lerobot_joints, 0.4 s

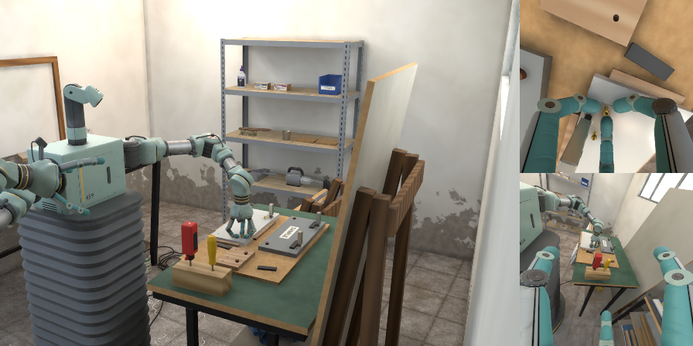R joints 49 63 7 105 -80 109 -140, 374 -300 462, 19 94 -29, 95 -25 -17, 142, tips 0 -82 147, 71 41 147, -71 41 147. L joints 87 68 -106 103 -121 85 -115, 438 412 34, 0 0 -100, -59 -81 0, 21, tips 0 19 132, 16 -10 132, -16 -9 132. Torso joints 403. Base. Camera 1343 -1160 859, -44 85 -29, 88 47 1
{"right_j1.pos": 49.0, "right_j2.pos": 63.0, "right_j3.pos": 7.1, "right_j4.pos": 105.0, "right_j5.pos": -80.3, "right_j6.pos": 109.5, "right_j7.pos": -140.0, "right_grip.pos": 100, "right_thumb_x.pos": 0.0, "right_thumb_y.pos": -81.8, "right_thumb_z.pos": 146.7, "right_index_x.pos": 70.7, "right_index_y.pos": 40.8, "right_index_z.pos": 146.7, "right_middle_x.pos": -70.7, "right_middle_y.pos": 40.8, "right_middle_z.pos": 146.7, "left_j1.pos": 86.8, "left_j2.pos": 67.9, "left_j3.pos": -105.6, "left_j4.pos": 103.1, "left_j5.pos": -120.5, "left_j6.pos": 85.5, "left_j7.pos": -114.7, "left_grip.pos": 15, "left_thumb_x.pos": 0.0, "left_thumb_y.pos": 18.5, "left_thumb_z.pos": 132.3, "left_index_x.pos": 15.6, "left_index_y.pos": -9.5, "left_index_z.pos": 132.4, "left_middle_x.pos": -16.1, "left_middle_y.pos": -8.7, "left_middle_z.pos": 132.4, "t1.pos": 402.9, "forward.pos": 0.0, "left.pos": 0.0, "turn_left.pos": 0.0}

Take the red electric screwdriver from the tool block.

{"right_j1.pos": 49.0, "right_j2.pos": 63.0, "right_j3.pos": 7.2, "right_j4.pos": 104.9, "right_j5.pos": -80.3, "right_j6.pos": 109.5, "right_j7.pos": -140.0, "right_grip.pos": 100, "right_thumb_x.pos": 0.0, "right_thumb_y.pos": -81.8, "right_thumb_z.pos": 146.7, "right_index_x.pos": 70.7, "right_index_y.pos": 40.8, "right_index_z.pos": 146.8, "right_middle_x.pos": -70.7, "right_middle_y.pos": 40.8, "right_middle_z.pos": 146.8, "left_j1.pos": 88.9, "left_j2.pos": 67.5, "left_j3.pos": -105.2, "left_j4.pos": 105.0, "left_j5.pos": -120.8, "left_j6.pos": 88.4, "left_j7.pos": -113.9, "left_grip.pos": 47, "left_thumb_x.pos": 0.0, "left_thumb_y.pos": 42.8, "left_thumb_z.pos": 144.6, "left_index_x.pos": 38.9, "left_index_y.pos": -22.3, "left_index_z.pos": 145.4, "left_middle_x.pos": -38.4, "left_middle_y.pos": -22.0, "left_middle_z.pos": 145.3, "t1.pos": 402.9, "forward.pos": 0.1, "left.pos": -0.2, "turn_left.pos": 0.0}
